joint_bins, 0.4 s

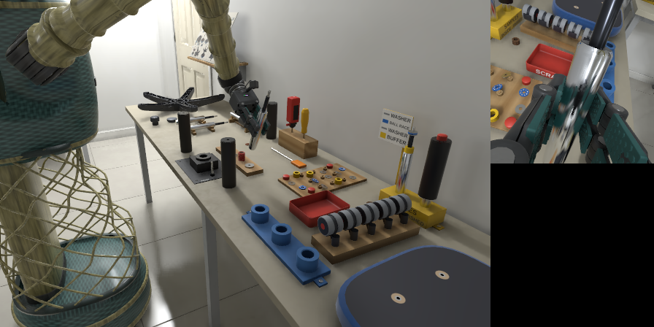R joints 127 35 27 118 73 93 153, 672 -422 213, 12 -82 -56, -99 -15 0, 26. Torso joints 603. Base. Camera 225 -1370 561, 35 84 -42, 92 -39 0

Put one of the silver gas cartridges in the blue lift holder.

125 134 103 109 131 150 140 0 128 128 128 128
